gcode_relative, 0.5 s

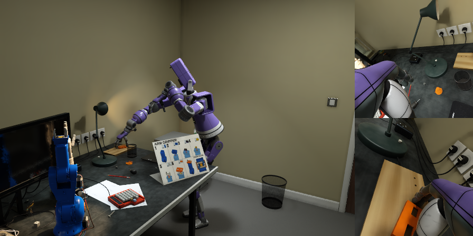R 660 -204 30, 2 1 -100, 96 26 2, 85, tips 15 -3 124, 24 97 126, 6 97 125, -10 40 66. L 430 172 423, 0 0 -100, -100 0 0, 96, tips 15 12 123, 21 -106 124, 4 -106 125, -13 -107 122. Base. Camera 1045 2336 908, -33 -91 -23, -94 34 1

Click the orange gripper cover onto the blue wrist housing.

T1 G91 G1 X0.0 Y0.0 Z0.0 A0.0 B0.0 C0.0 S73.1
T1 M100 (thumb) -0.2 7.5 -0.1
T1 M100 (index) -0.1 -5.1 -0.1
T1 M100 (middle) -0.1 -8.5 0.0
